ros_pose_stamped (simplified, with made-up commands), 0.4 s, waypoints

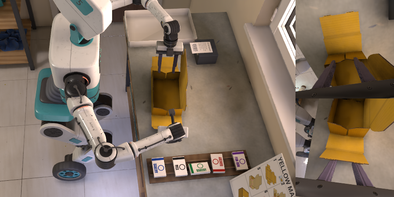R 465 -304 42, 3 46 -89, 100 -6 0, 50. L 477 41 79, -1 -22 -98, 100 -5 0, 62. Base. Camera 203 -1147 1613, 9 55 -83, 100 -5 7
right_pose: {position: {x: 0.4649, y: -0.3043, z: 0.0417}, orientation: {x: -0.706, y: -0.668, z: -0.172, w: 0.161}}
right_gripper: {position: 0.0500}
left_pose: {position: {x: 0.4774, y: 0.0407, z: 0.0786}, orientation: {x: 0.721, y: 0.684, z: -0.081, w: 0.076}}
left_gripper: {position: 0.0618}
base: {forward: 0.0000, left: 0.0000, turn_left: 0.000}

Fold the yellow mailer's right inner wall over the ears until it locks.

right_pose: {position: {x: 0.4687, y: -0.2830, z: 0.0662}, orientation: {x: -0.759, y: -0.596, z: -0.207, w: 0.160}}
right_gripper: {position: 0.0922}
left_pose: {position: {x: 0.4795, y: 0.0435, z: 0.0603}, orientation: {x: 0.719, y: 0.683, z: -0.094, w: 0.090}}
left_gripper: {position: 0.0596}
base: {forward: 0.0000, left: -0.0001, turn_left: 0.000}
